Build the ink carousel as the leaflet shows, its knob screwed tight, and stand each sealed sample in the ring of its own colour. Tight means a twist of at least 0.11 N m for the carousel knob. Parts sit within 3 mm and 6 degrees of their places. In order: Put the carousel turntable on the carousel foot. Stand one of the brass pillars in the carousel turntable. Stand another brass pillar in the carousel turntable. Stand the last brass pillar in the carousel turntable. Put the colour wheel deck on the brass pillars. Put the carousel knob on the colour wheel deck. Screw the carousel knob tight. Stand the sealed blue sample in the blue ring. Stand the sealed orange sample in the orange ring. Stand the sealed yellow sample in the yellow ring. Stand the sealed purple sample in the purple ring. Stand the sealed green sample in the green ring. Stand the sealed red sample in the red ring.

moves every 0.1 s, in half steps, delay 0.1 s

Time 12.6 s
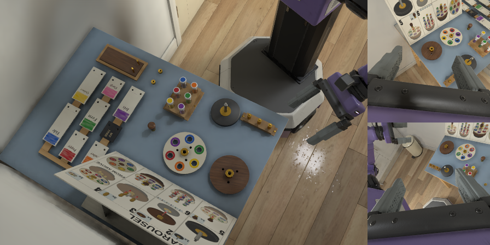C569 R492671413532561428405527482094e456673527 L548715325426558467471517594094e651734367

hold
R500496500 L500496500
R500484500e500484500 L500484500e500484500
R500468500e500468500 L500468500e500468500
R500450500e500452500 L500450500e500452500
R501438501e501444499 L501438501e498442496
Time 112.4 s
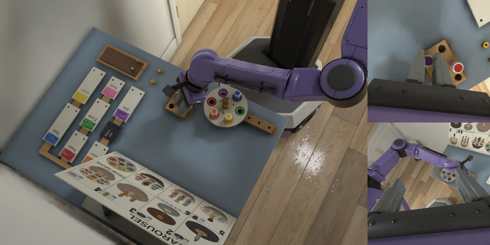C569 R492641413532561428405527482094e456643526 L473770361461591487467500594019e568694340

L503436500
L511412502
L533406511e533460478
L561418519e549460474
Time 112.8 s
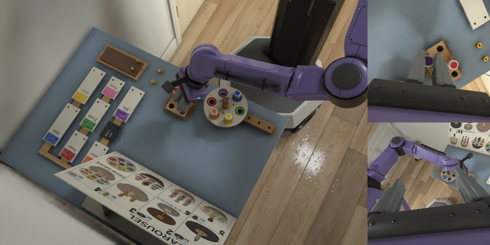C569 R492641413532561428405527481094e456643527 L473760361461591486467500594019e571688337

L591446530e569472473
L611472537e578478475
L622502541e580494482
L616518538e579502487
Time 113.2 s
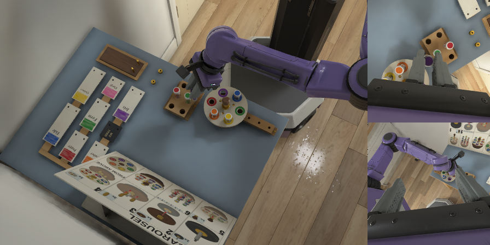C569 R492641413532561428405527481094e456643527 L491751367460591486467500594019e584684333

L594526530501498499500e562508493
L566522521e545510497
L538514512e521504500
Le511502499
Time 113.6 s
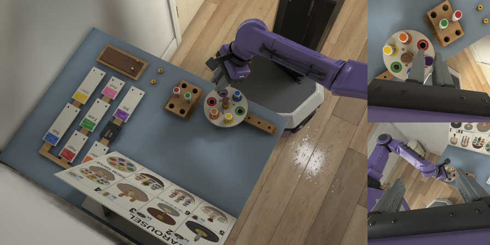C569 R492641413532561428405527481094e456643527 L503754371461591486466500594019e593685332

hold
hold
hold
L501512501
L501524501
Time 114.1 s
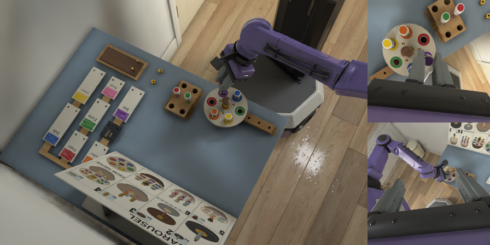C569 R492641413532561428405527482094e456643527 L504754371461591486466500594019e593685332

L501542501
L500552500
L500546500
L500534500
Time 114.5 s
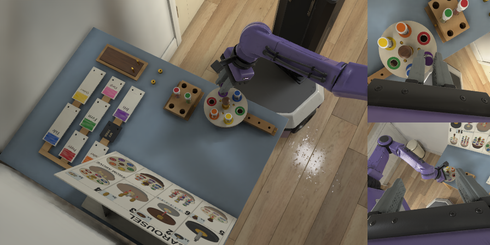C569 R492641413532561428405527482094e456643527 L504762372461591486466500594019e592688333

hold
hold
hold
hold
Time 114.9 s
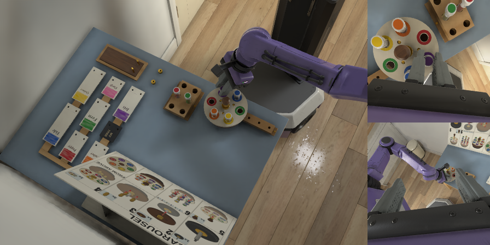C569 R492641413532561428405527481094e456643527 L505764372461591486466500594019e592689333

hold
L501502499499500499514
L501502499499500499508
hold
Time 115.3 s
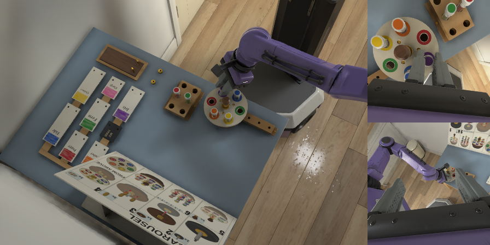C569 R492641413532561428405527482094e456643527 L505764372461591486466500594031e591689333

hold
hold
hold
L500486500
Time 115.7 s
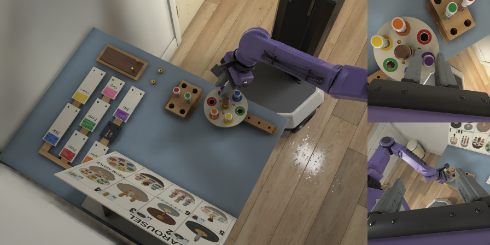C569 R492641413532561428405527482094e456643527 L505765372462591486466500594027e591689333

L497472500
L489452501500502500500
L474448499500506500500
L443468498500514500500
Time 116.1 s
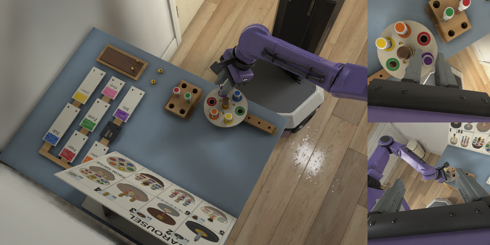C569 R492641413532561428405527482094e456643527 L502757371461591486468501595027e591686333

L413500495500522500503
L389526495501528499500
L384538496501530499500e417528525
L402536496500524500500
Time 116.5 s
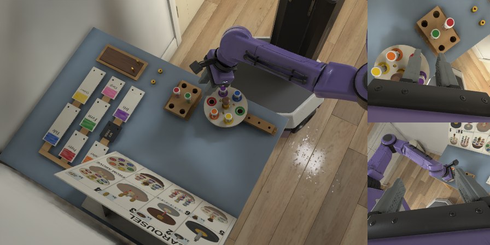C569 R492641413531561428405527482094e456643527 L487760371461592492481500598030e579687335

L429528496501518501500
L462516498
hold
hold
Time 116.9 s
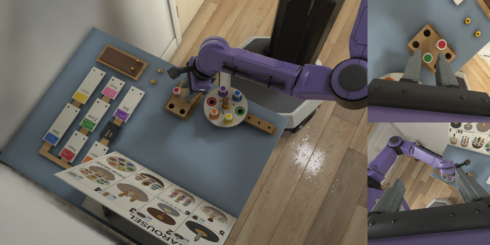C569 R492641413531561428405527482094e456642527 L477764370460592496489500599030e572690338

hold
hold
L500510500
L500518500
L501528499
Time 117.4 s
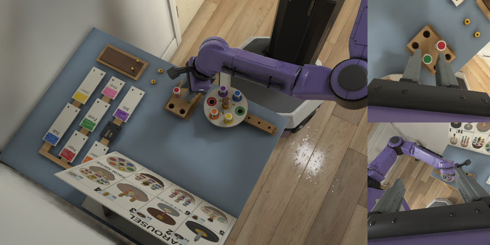C569 R492641413532561428405527482094e456643527 L477764370460591496489500599030e572691338

L501532499
L500530500
L500522500
L500512500
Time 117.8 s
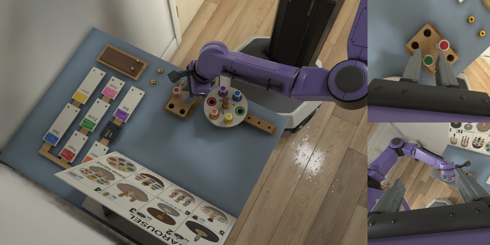C569 R492641413532561428405527482094e456643527 L477770370460592496489500599030e572693339

hold
hold
L500500500499500501470
hold
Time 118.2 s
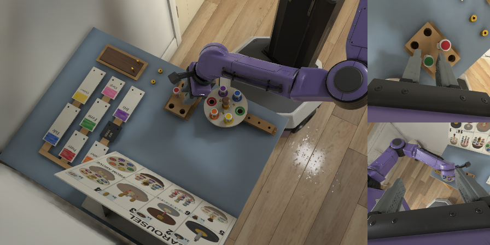C569 R492641413532561428405527482094e456643527 L477771370460591496489500599028e572694339

hold
hold
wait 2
L500482500
L500458500
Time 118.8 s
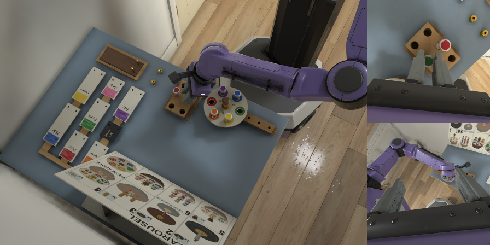C569 R492641413532561428405527482094e456643527 L477770370459591495489500599019e572693339

L503422500
L513398498
L535390488
L561394479501498499500
